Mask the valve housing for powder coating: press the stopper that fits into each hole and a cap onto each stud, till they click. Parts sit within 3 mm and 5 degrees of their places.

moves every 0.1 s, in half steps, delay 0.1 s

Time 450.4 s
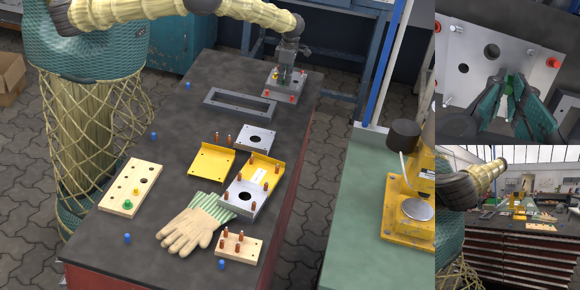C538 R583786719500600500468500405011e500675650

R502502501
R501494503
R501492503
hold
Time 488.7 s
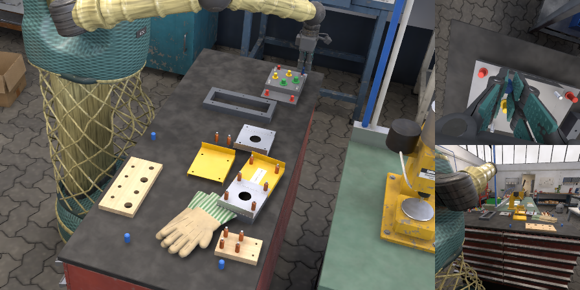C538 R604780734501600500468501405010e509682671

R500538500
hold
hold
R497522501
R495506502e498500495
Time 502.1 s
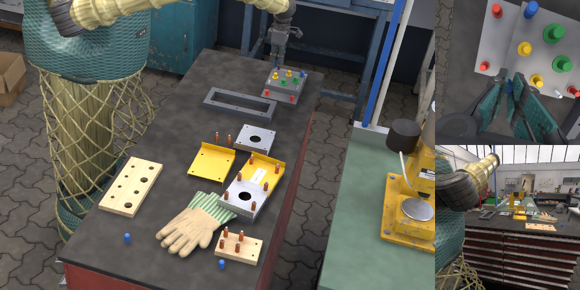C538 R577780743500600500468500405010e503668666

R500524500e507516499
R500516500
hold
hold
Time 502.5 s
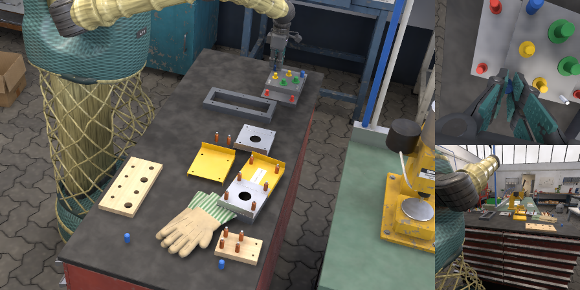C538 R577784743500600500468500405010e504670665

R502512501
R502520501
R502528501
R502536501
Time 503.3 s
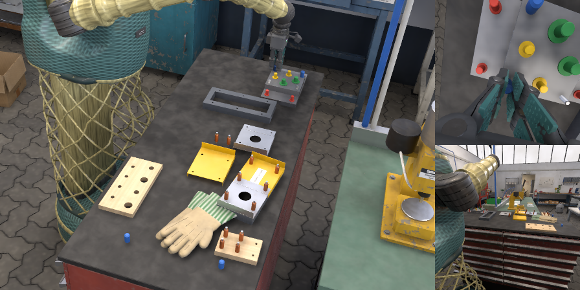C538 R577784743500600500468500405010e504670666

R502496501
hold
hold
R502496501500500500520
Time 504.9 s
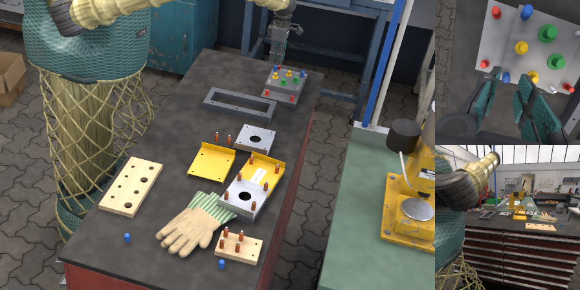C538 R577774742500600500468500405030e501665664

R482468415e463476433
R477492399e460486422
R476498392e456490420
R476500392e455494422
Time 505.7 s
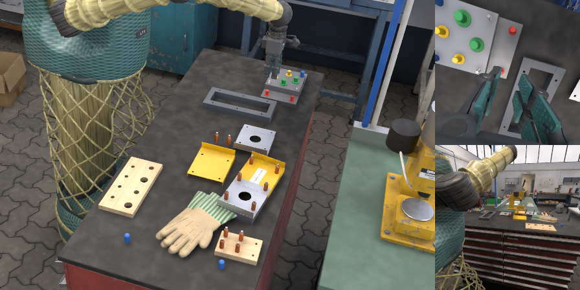C538 R567767700500600500468501405030e483658634

R475500394e448500436
R477500395e447504438
R477500395e446506440
R474500396e445508441
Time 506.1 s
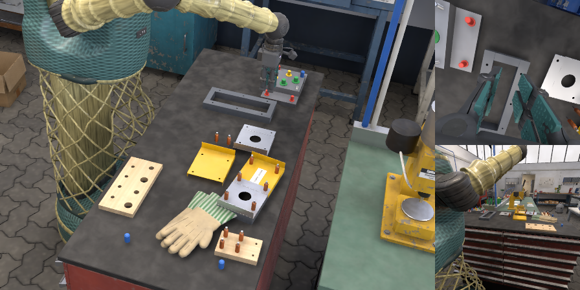C538 R562768676500600500468501405030e471659619

R474498396e446508444
R477500395e446510449
R477500395e447512451
R477500395e446514453
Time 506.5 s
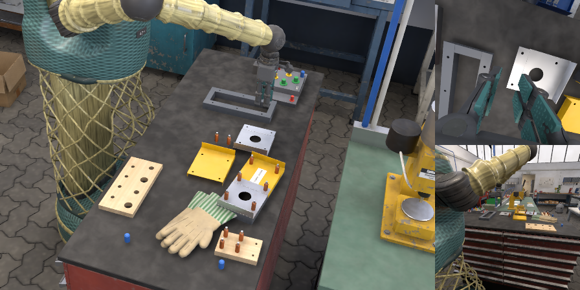C538 R557768653501600500468501405030e459661606

R475498394e447514456
R474500396e447516458
R476500396e450516462
R476500396499500502500e453516466
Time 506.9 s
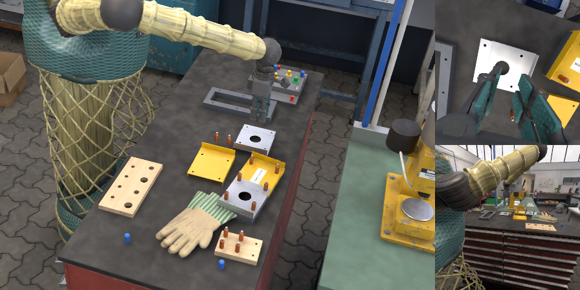C538 R552768630501600500468501405030e447664596

R476500396e453516468
R476500396e454518471
R475500394e456518472
R475500394e460518474
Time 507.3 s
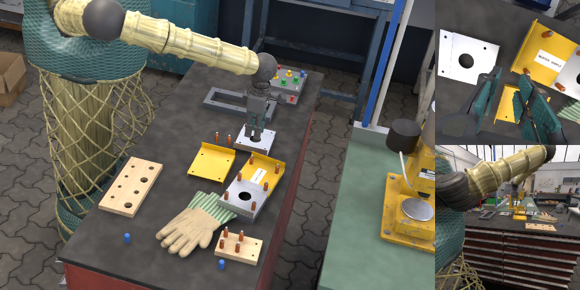C538 R546768604500600500468500405030e434669587

R476498396e465520477
R476500396e466520479
R477500395e469520481
R477500395e473520483
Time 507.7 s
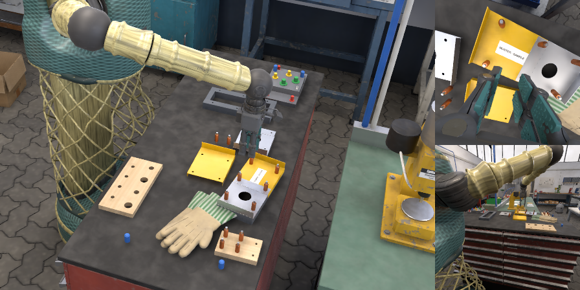C538 R541768581500600500468500405030e426674582

R476500396e476520485
R476500396e481522485
R476498396500500500500e484522487
R476498396e488522489
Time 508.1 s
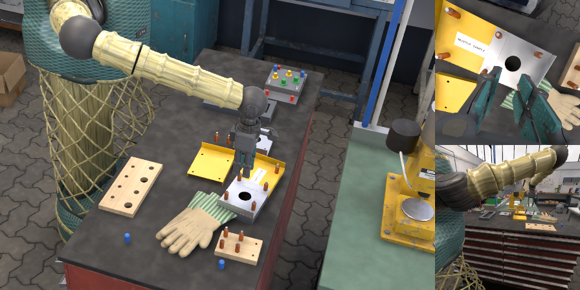C538 R537768560500600501468501405030e422678580

R476500396e494524490
R477500395e499522493
R476498396e506522494
R476498396e512524495
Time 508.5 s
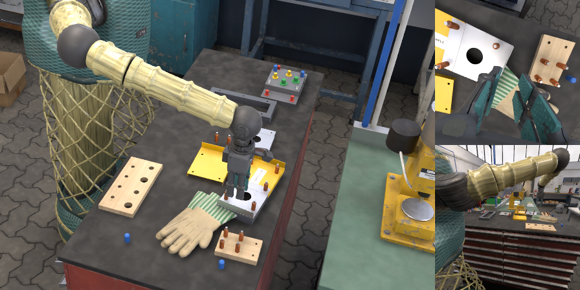C538 R531768534500600501468501405030e421684577

R478498397e518528496
R478500397e526530498
R478500396e531536501
R479514403
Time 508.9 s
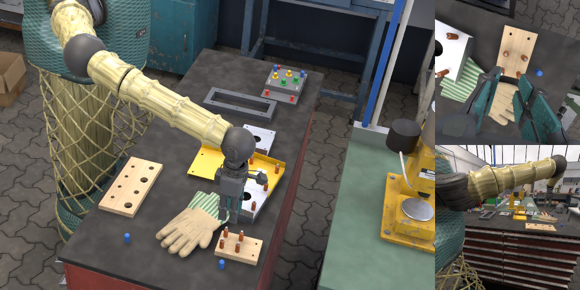C538 R525768511500600501468501405030e426691577

R481538413
R488542437
R496524473
hold
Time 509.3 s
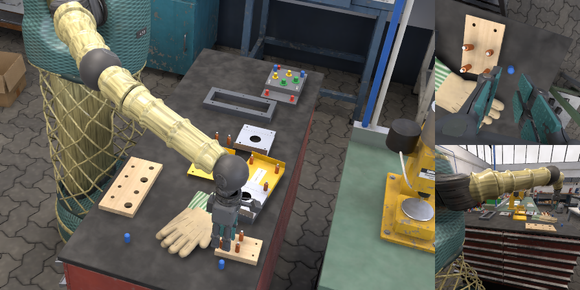C538 R522775497500600501468501405030e433700577

R500494504
hold
hold
hold
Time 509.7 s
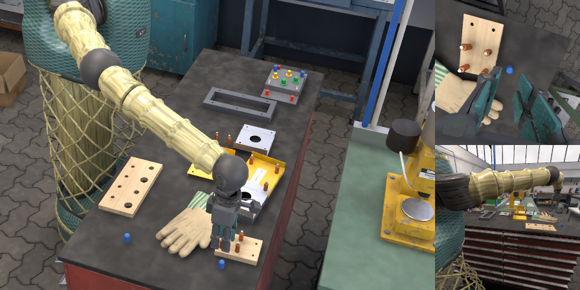C538 R522775497500600500468500405030e434700578

R500530496
R498558490
R498560490
R500538496
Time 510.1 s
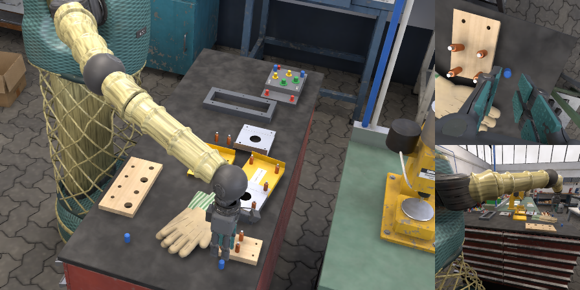C538 R522785495500600501468501405030e436706578

R498514499
hold
hold
R501500503
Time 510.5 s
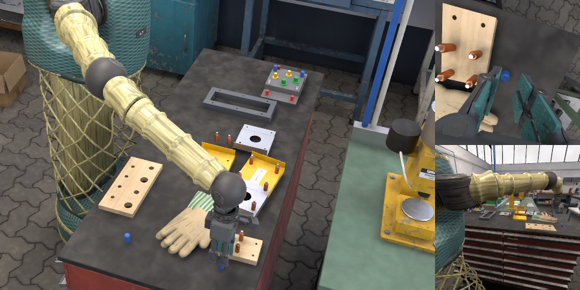C538 R522786495500600500468500405030e437707578

hold
R502504505
R506508510
R505518507
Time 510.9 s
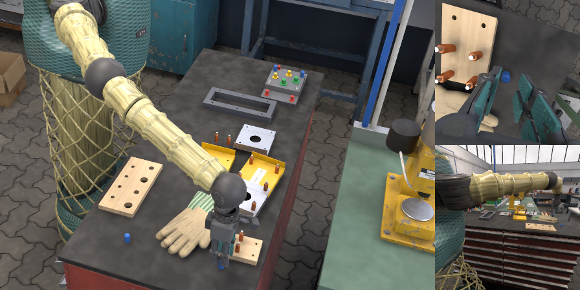C538 R523788496500600500468500405030e437707578

R503526504
R500530500e504524497
R500528500
R499516502
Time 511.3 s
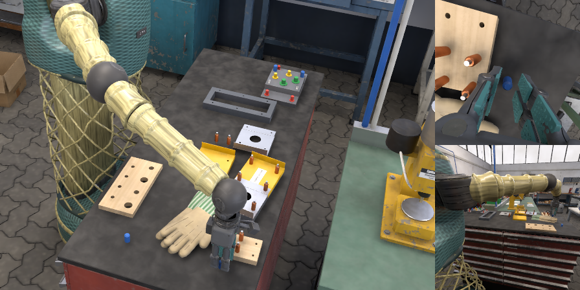C538 R523793496500600500468500405030e437710578

hold
R501496503
hold
hold
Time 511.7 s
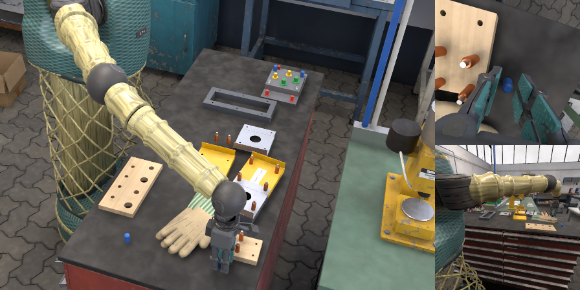C538 R523795496500600500468500405030e437711578

hold
hold
R501496503
hold
hold
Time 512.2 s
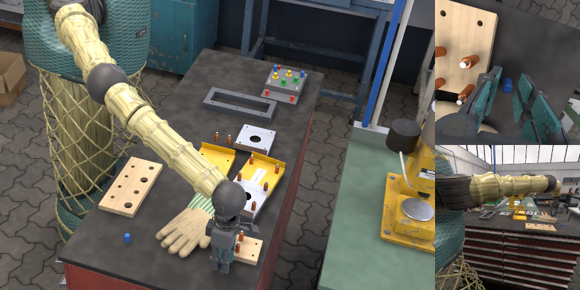C538 R523795496500600500468500405030e437711578

R499498502
hold
R499498502500500500470
hold
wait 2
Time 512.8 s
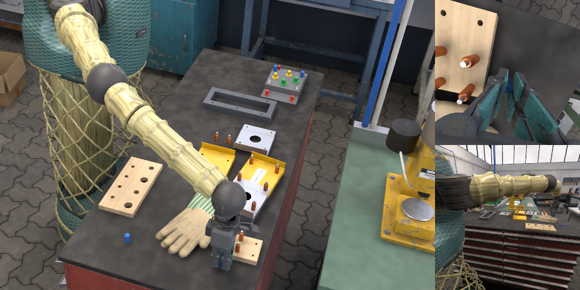C538 R523795496500600500468500405010e437711577

hold
hold
R501482503
R501452503
R502420505
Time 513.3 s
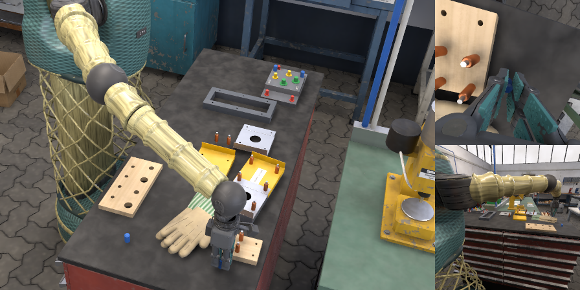C538 R523792496500600500468500405010e437708577

R502400513
R511402535e475442500
R521422563
R528450588
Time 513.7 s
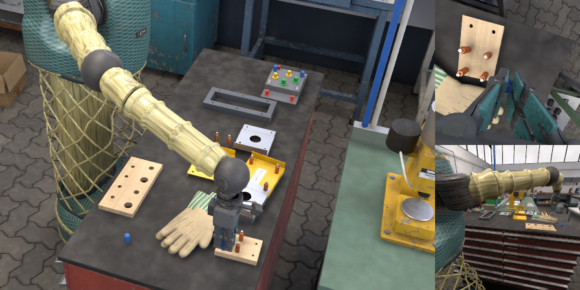C538 R524775499501600500468500405010e433699577

R534474602
R538492607e480466503
R539500609e489476503
R538502608e494474506
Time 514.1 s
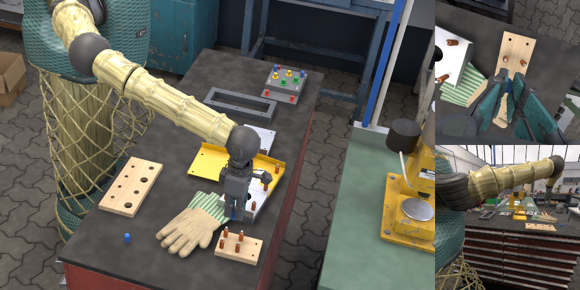C538 R532768523500600500468500405010e426687578

R538500608e502476508
R539498609e509478509
R539500609e514478512
R538500608e518478514
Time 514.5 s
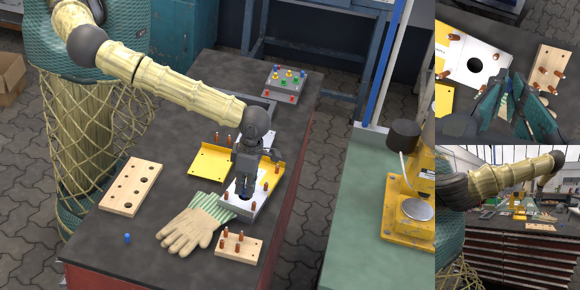C538 R539768543500600500468500405010e427683579

R538500608e524480515
R538500607e527480517
R538498607500500500500e531480519
R538498608e534482521
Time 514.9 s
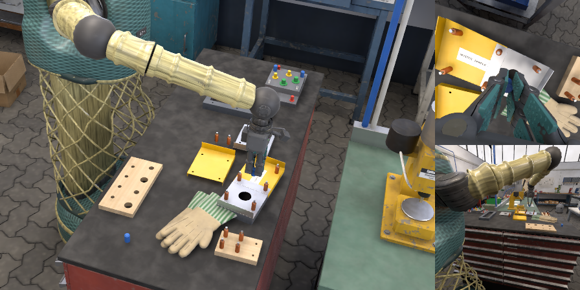C538 R548768569500600500468500405010e433676584

R538498608e535482523
R538498607e540482526
R538500607e542484527
R538500607e546486529
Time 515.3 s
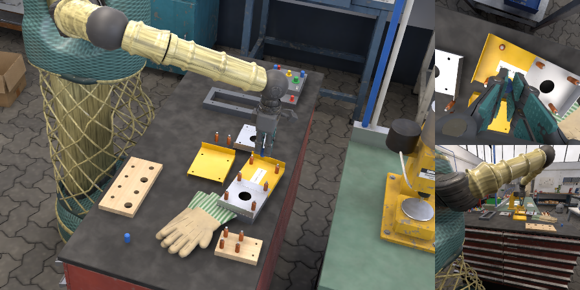C538 R556768592500600500468500405010e442672590

R537500606e547486532
R536498607e547486534
R538498608e550486538
R538500607e554490540
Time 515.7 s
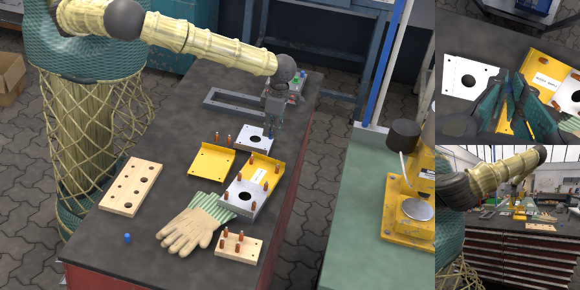C538 R563768615500600500468500405010e453669597

R537500606e553490542
R537500606e553490546
R538498607e553490549
R538498607e555494550
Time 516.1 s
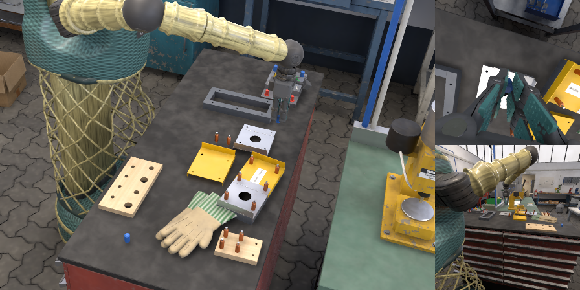C538 R571768639500600500468500405010e465667608

R537498606e553494553
R537500606e554498556
R538498608e553500558
R538498608e553500562
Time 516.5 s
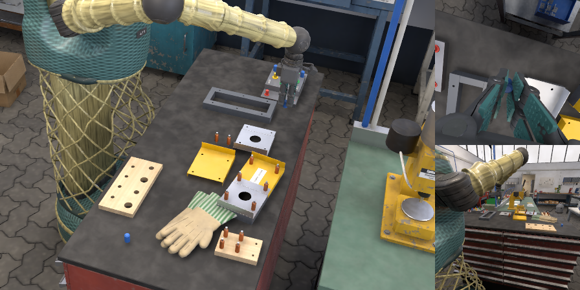C538 R578768659499600500468500405010e474666617

R537500606e552502564
R537500606e551504566
R537500606499500497500e550506567
R537504606e548510571
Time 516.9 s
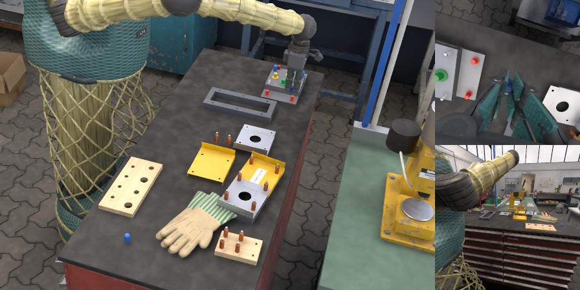C538 R587768685499600500468500405010e489667635

R537508606e549514574
R533520595e546522567
R525538572
R516546547
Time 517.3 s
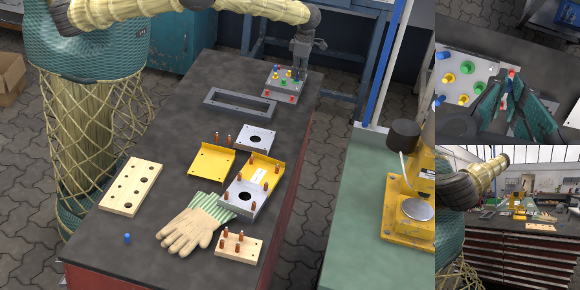C538 R595771706500600500468500405010e499672650

R508540520
R502526505
hold
hold
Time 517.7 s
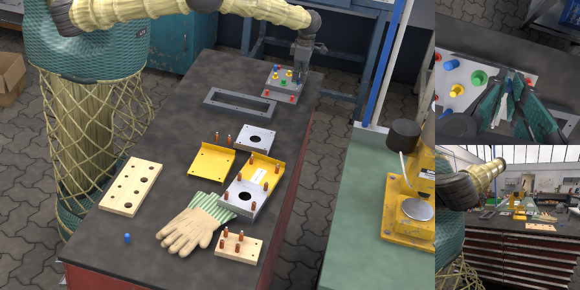C538 R596778711500600500468500405010e501675652

hold
R499500502
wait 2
R498500499
hold
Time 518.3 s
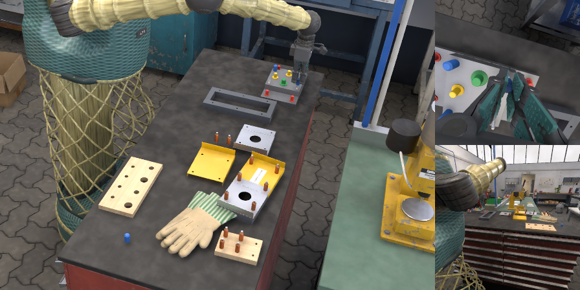C538 R596778711500600500468500405010e501675652

hold
hold
R502504501
R502510501
R502516501
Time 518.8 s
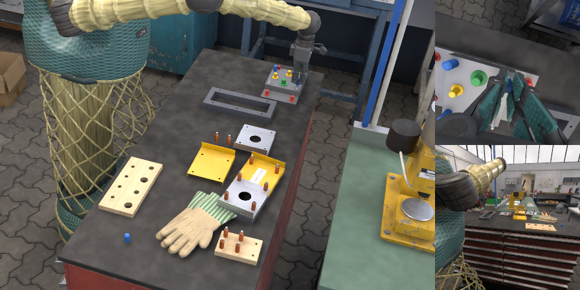C538 R596779711500600500468500405010e501675652

R502518501e505516496
R500522500
R500524500
R501518503
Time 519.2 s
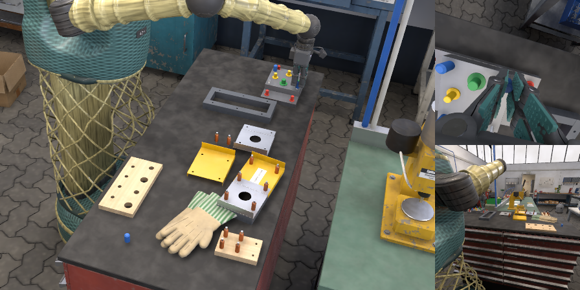C538 R596783710500600500468500405010e502678652

hold
R502508501
hold
R502510501
R502514501
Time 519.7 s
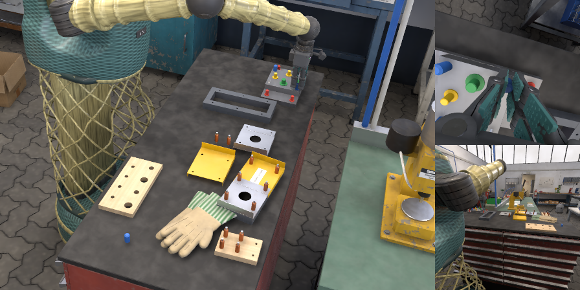C538 R596784710500600500468500405010e502678652

R502522501
R502530501
R502536501
R502538501
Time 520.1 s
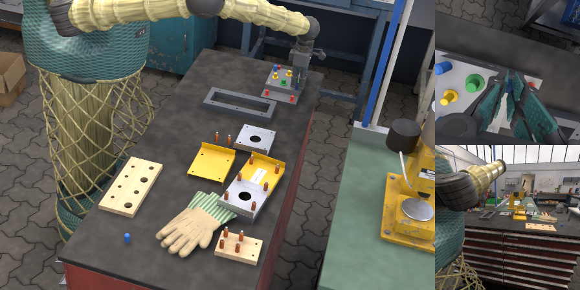C538 R596784710501600500468500405010e502678652

R502534501
R502518501
R502502501
R502498501
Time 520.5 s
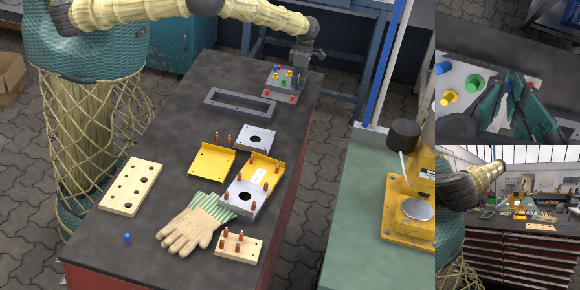C538 R596784710500600500468500405010e502678652

R502496501
hold
hold
R502496501500500500520
hold
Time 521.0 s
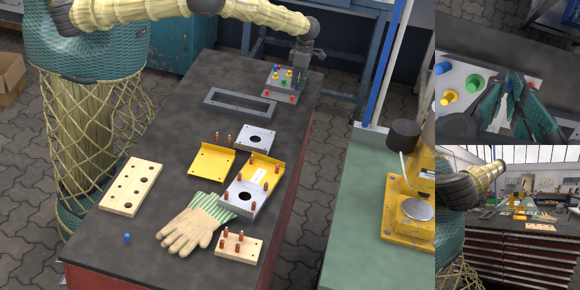C538 R596784710500600500468500405010e502677652

hold
hold
R497488496e496498491
R492464489e486484484
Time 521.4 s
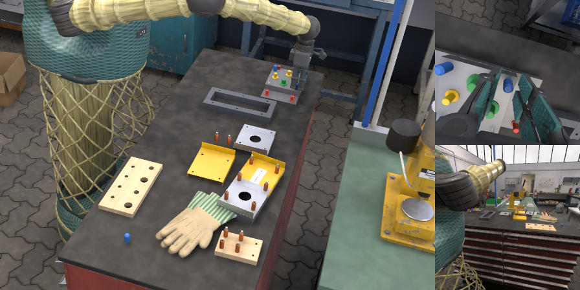C538 R596783711500600500468500405030e502677652

R478458465e472468467
R458472435e459466442
R445488412e450472424
R442496404e445478421
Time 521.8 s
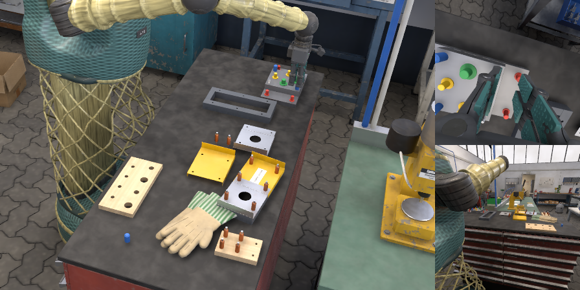C538 R592777703500600500468500405030e496672645

R442498404e444482423
R442500408499498502500e442486426
R442500408e440486430
R442502405501498503500e437490430
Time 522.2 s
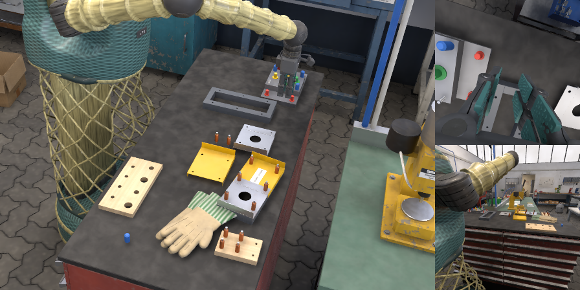C538 R578776680501600500469500405030e481667624

R442500404501498503500e435490434
R443500406500498500500e434492437
R442498408500498500500e433494439
R442500408499498502500e432498441
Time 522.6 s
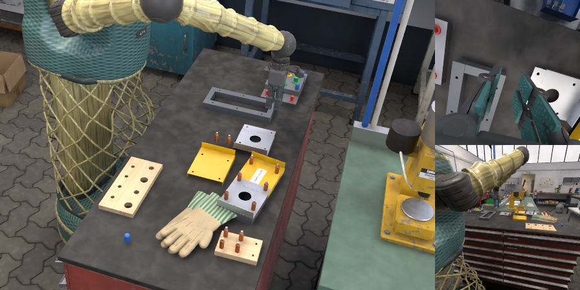C538 R567776662501600501470501405030e470665613

R443500406499498502500e430500445
R443502406499498502500e429502446
R443498406e425504449
R441500407499498502500e426506452
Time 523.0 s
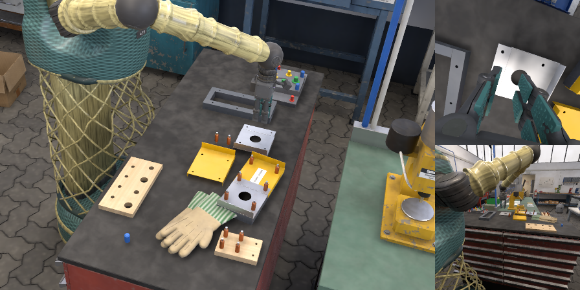C538 R553776639501600500472500404030e450665597

R442502408e425510453
R443500406500498500500e425508458
R443500406e423510461
R442498408499498502500e424512464
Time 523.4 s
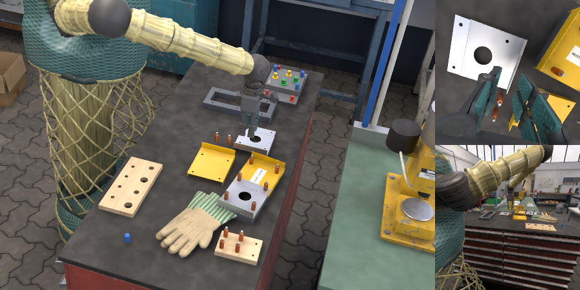C538 R541776618501600501473501404030e433667588

R442500408499498502500e427514468
R445500407e427514470
R443500406499498502500e426516472
R442500408e430520474
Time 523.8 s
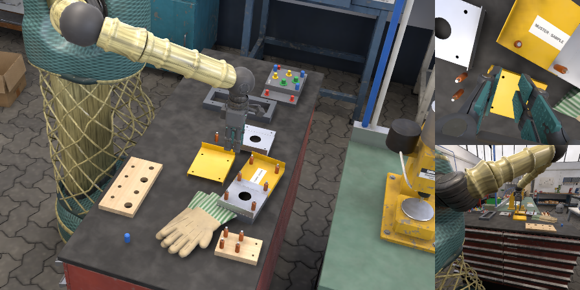C538 R528776597500600500474501403030e416671581

R442500408500498500500e431522477
R442500408e435520481
R442498408499498502500e436520484
R444498409e440522486
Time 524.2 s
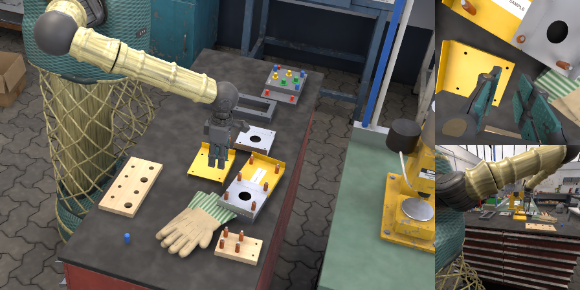C538 R517777579500600501476501403030e405675577

R442500408499498502500e441522487
R443500406e445524489
R445500407498498499500
R444500409
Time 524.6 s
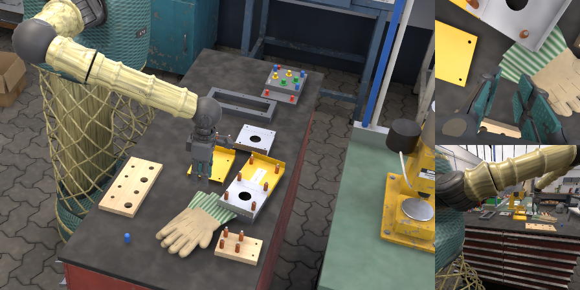C538 R503777556500600501477501403030e389681574

R444498409499498502500e458522494
R444502409499498502500
R449506414
R453508423
